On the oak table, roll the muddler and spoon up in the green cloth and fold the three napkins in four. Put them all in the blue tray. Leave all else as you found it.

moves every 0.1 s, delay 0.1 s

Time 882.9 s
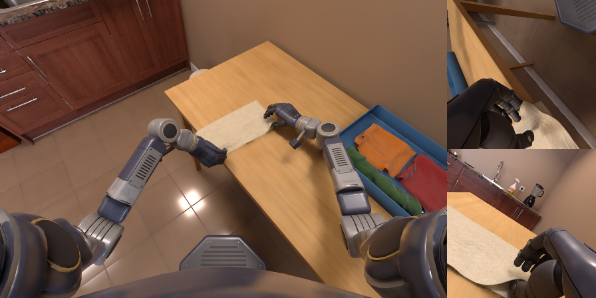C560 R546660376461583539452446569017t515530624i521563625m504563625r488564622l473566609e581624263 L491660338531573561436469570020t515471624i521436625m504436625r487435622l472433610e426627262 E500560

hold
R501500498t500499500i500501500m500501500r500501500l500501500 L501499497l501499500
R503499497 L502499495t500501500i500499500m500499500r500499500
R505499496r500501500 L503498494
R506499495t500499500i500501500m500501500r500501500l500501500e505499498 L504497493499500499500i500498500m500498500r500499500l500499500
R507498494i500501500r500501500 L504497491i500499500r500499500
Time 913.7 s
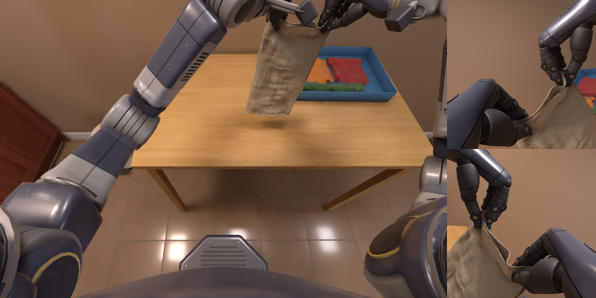C560 R560565371473587541452450572000t515542625i522553626m505552626r487547622l473549610e608589282 L532563371527587542454550427000t514462626i520448626m503449627r488453621l472451609e450586314 E500560

B524461501
B527456501
B529452500
B531449500
B533446501
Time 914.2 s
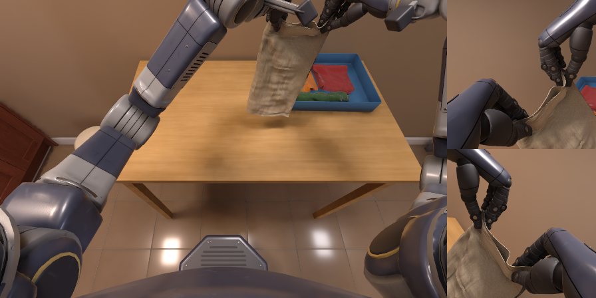C560 R560565371472587541452450572000t515542625i522553626m505552626r487547622l473549610e606589281 L532563371527587542454550427000t514462626i520448626m503449627r488453621l472451609e448586313 E500560

B534443501
B535442501
B536442501
B535442501
B534443500
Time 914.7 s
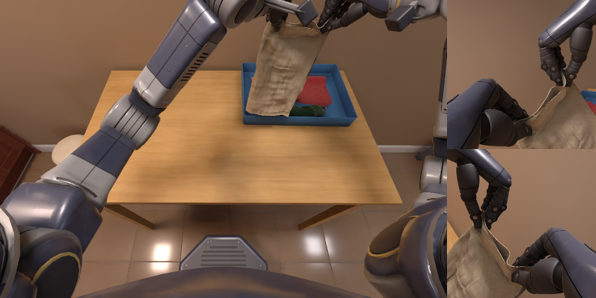C560 R560565371472587541452450572000t515542625i522553626m505552626r487547622l473549610e605589280 L532563371527587542453550427000t514462626i520448626m503449627r488453621l472451609e447586312 E500560

B533445500
B532448501
B530451501
B527455500
B524460500
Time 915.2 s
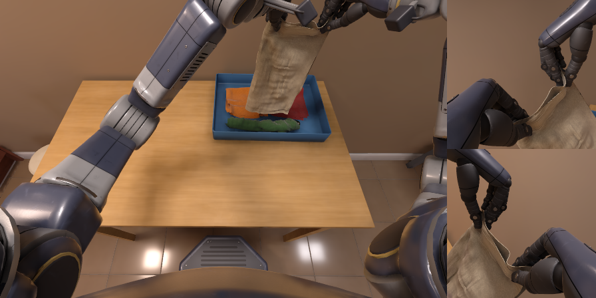C560 R559565371472587541452450572000t515542625i522553626m505552626r487547622l473549610e605589281 L532563370527587542453550427000t514462626i520448626m503449627r488453621l472451609e447586312 E500560

B520466501
B517472501
B513479500
B509485500
B505492500
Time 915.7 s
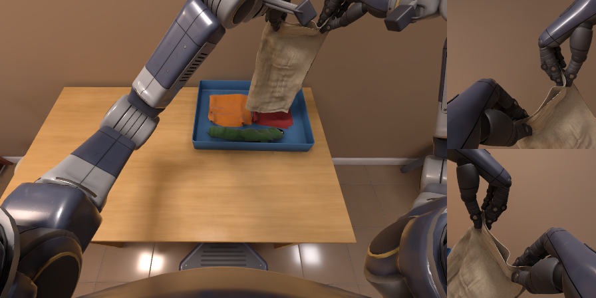C560 R559565370472587541452450572000t515542625i522553626m505552626r487547622l473549610e607589281 L531563370527587542453550427000t514462626i520448626m503449627r488453621l472451609e448586313 E500560

hold
hold
hold
hold
hold
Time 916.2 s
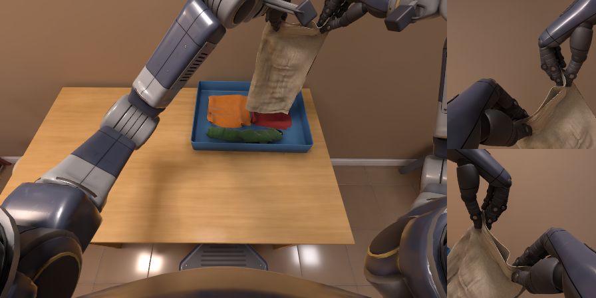C560 R559565371473587541452450572000t515542625i522553626m505552626r487547622l473549610e609589283 L532563370527587542454550427000t514462626i520448626m503449627r488453621l472451609e451586314 E500560

hold
hold
hold
hold
hold
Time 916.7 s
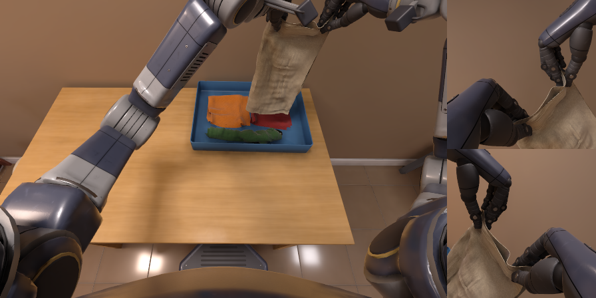C560 R559565371472587541452450572000t515542625i522553626m505552626r487547622l473549610e608589282 L532563370527587542453550427000t514462626i520448626m503449627r488453621l472451609e450586314 E500560

hold
R499499499
hold
hold
hold
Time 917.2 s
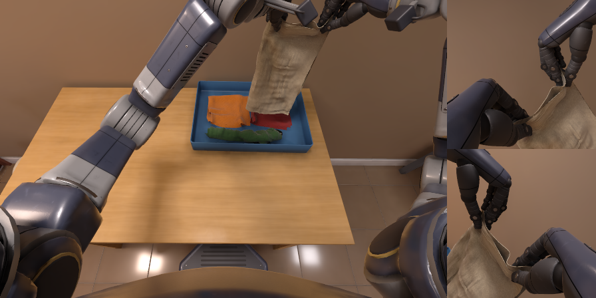C560 R559565371472587541452450572000t515542625i522553626m505552626r487547622l473549610e608589282 L532563370527587542453550427000t514462626i520448626m503449627r488453621l472451609e450586314 E500560

hold
R499500498
R500503498 L500503498
R502506498 L502508498
R503510497499501499500 L503512498499500501500
R504513497 L504514498
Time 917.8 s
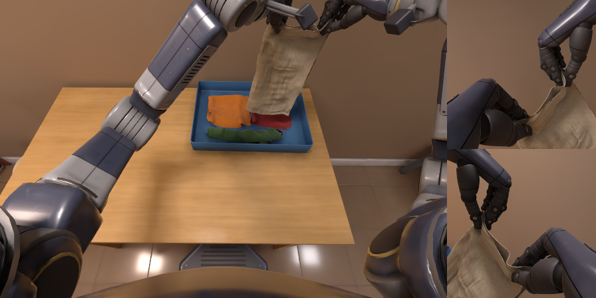C560 R560567371472587541452450572000t515542625i522553626m505552626r487547622l473549610e608590282 L533565370527587542454550427000t514462626i520448626m503449627r488453621l472451609e451587314 E500560

R504514497499500499500 L503516497499501501500
R503514498499500499500 L503517497499501501500
R501514498499501499500 L501516499499500501500
R500514499499501499500 L500516500
R499514502499500499500 L499515502499500500500
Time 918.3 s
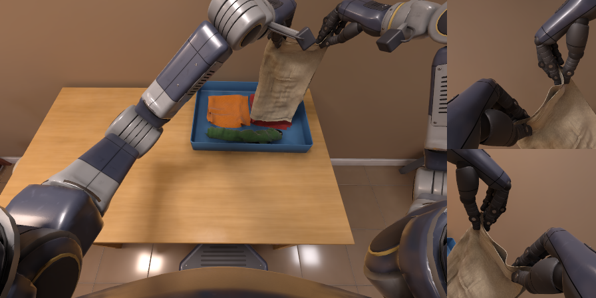C560 R562575370474588540452453574000t515542625i522553626m505552626r487547622l473549610e607595278 L535574370525588540452547426000t514462626i520448626m503449627r488453621l472451609e451591312 E500560

R499514506 L499514505
R498514509 L499514509
R499514510499500500500 L498515511500500501500
R499515510499500499500e498501503 L498514511499500501500
R498515511e497501503 L498514511
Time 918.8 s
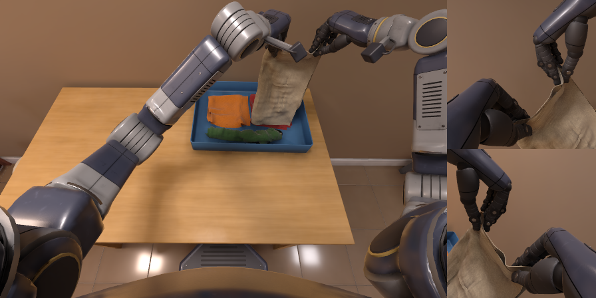C560 R563583374475589538452454575000t515542625i522553626m505552626r487547622l473549610e605599278 L535583374525589539452546425000t514462626i520448626m503449627r488453621l472451609e450595310 E500560

R499514512 L499515512
R499515513499500499500 L499515513499500500500
R499515515 L499515514499500501500
R498515516499500499500 L498515515
R499516516 L499516516499500500500
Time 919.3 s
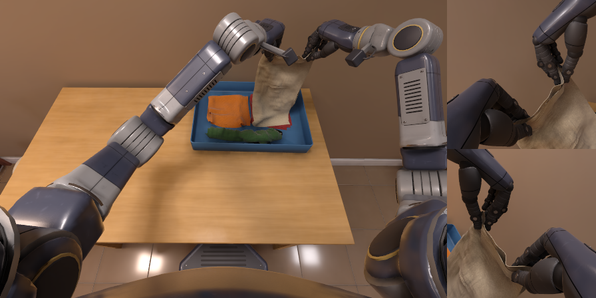C560 R563593382476590537451456575000t515542625i522553626m505552626r487547622l473549610e602599281 L535592382524590537451544425000t514462626i520448626m503449627r488453621l472451609e450596309 E500560

R499515516 L499516517e501496503
R499515517500500499500 L499515517500500500500
R499515517 L498515516
R498515517 L499515516500500500500
R499516517500501500500 L499517517
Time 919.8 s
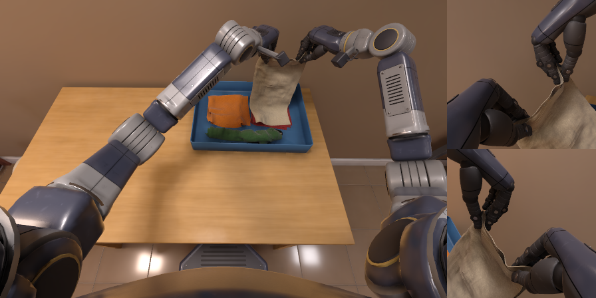C560 R563602392477591536450458576000t515542625i522553626m505552626r487547622l473549610e599599286 L535601392523591536451543424000t514462626i520448626m503449627r488453621l472451609e451595309 E500560

R499518518 L499518519
R499520520 L498520520
R499520521 L498520520
R498519520e489492516 L498519520
R499518518e490491515 L499517518
